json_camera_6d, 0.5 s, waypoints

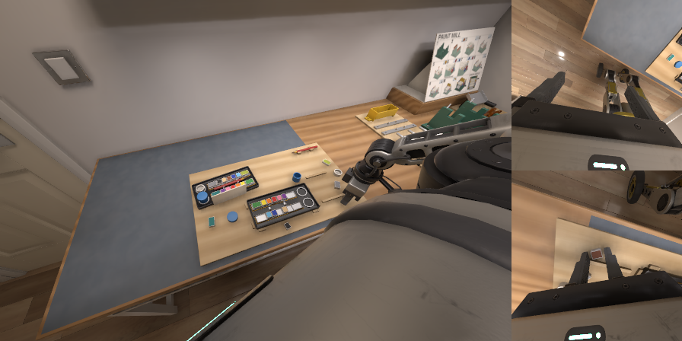R 311 93 582, 0 64 77, -66 58 -48, 28. L -394 160 143, 0 64 77, 83 -43 36, 110. Base. Head -34 50. Camera 533, 0 -64 -77
{"right": {"position": [0.311, 0.093, 0.582], "rotation": [0.753, 0.505, -0.422, -0.658, 0.578, -0.482], "gripper": 0.028}, "left": {"position": [-0.394, 0.160, 0.143], "rotation": [-0.564, -0.633, 0.530, 0.826, -0.432, 0.362], "gripper": 0.110}, "base": [0.000, 0.000, 0.000], "head": [-0.598, 0.872]}

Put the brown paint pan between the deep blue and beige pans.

{"right": {"position": [0.311, 0.092, 0.581], "rotation": [0.753, 0.505, -0.422, -0.658, 0.578, -0.483], "gripper": 0.000}, "left": {"position": [-0.394, 0.160, 0.143], "rotation": [-0.564, -0.633, 0.530, 0.826, -0.432, 0.363], "gripper": 0.110}, "base": [0.000, 0.000, 0.000], "head": [-0.598, 0.872]}
